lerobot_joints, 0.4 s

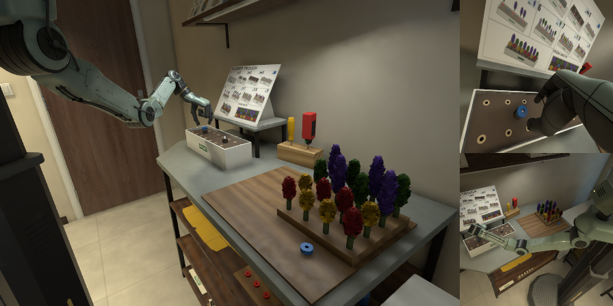R joints -3 51 63 -38 -101 70, 803 -86 157, 5 -1 -100, 21 -98 2, 24, tips 16 26 148, 20 84 150, 8 53 80, -13 50 72. Torso joints 613. Base. Camera -368 -574 446, 89 27 -35, 26 -96 -8
{"j1.pos": -2.8, "j2.pos": 50.9, "j3.pos": 62.6, "j4.pos": -37.9, "j5.pos": -100.7, "j6.pos": 69.7, "grip.pos": 21, "thumb_x.pos": 15.7, "thumb_y.pos": 25.5, "thumb_z.pos": 148.3, "index_x.pos": 20.4, "index_y.pos": 84.4, "index_z.pos": 149.8, "middle_x.pos": 8.2, "middle_y.pos": 53.1, "middle_z.pos": 80.1, "ring_x.pos": -13.4, "ring_y.pos": 50.4, "ring_z.pos": 71.7, "t1.pos": 612.8, "forward.pos": 0.0, "left.pos": 0.0, "turn_left.pos": 0.0}

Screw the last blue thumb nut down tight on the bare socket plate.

{"j1.pos": -0.8, "j2.pos": 39.7, "j3.pos": 84.6, "j4.pos": -40.0, "j5.pos": -107.6, "j6.pos": 64.7, "grip.pos": 24, "thumb_x.pos": 19.4, "thumb_y.pos": 23.7, "thumb_z.pos": 148.3, "index_x.pos": 19.7, "index_y.pos": 88.0, "index_z.pos": 149.6, "middle_x.pos": 8.2, "middle_y.pos": 52.6, "middle_z.pos": 88.6, "ring_x.pos": -13.4, "ring_y.pos": 48.8, "ring_z.pos": 79.2, "t1.pos": 612.8, "forward.pos": 0.0, "left.pos": 0.0, "turn_left.pos": 0.0}
